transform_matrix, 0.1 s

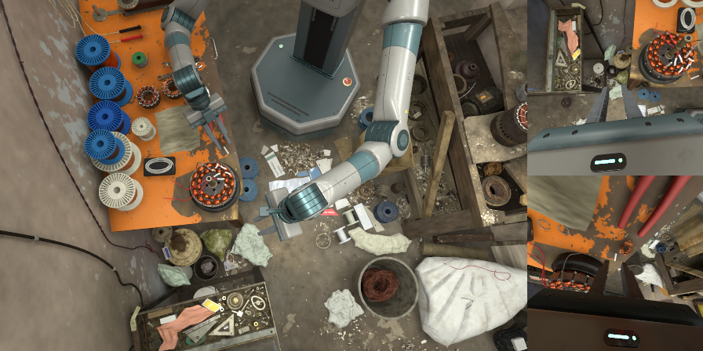R 646 -31 767, 25 53 -81, -90 43 0, 28. L 828 234 880, 35 -29 -89, -64 -77 0, 30. Camera 892 283 1897, -19 -12 -97, -52 85 0
right matrix: -0.344 -0.905 0.251 0.646 -0.733 0.426 0.530 -0.031 -0.586 -0.001 -0.810 0.767; gripper: 0.028
left matrix: 0.684 -0.641 0.348 0.828 -0.572 -0.767 -0.290 0.234 0.454 -0.001 -0.891 0.880; gripper: 0.030

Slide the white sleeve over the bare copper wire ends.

right matrix: -0.344 -0.905 0.251 0.648 -0.733 0.426 0.530 -0.027 -0.587 -0.001 -0.810 0.763; gripper: 0.013
left matrix: 0.684 -0.641 0.348 0.828 -0.572 -0.767 -0.291 0.234 0.454 0.000 -0.891 0.880
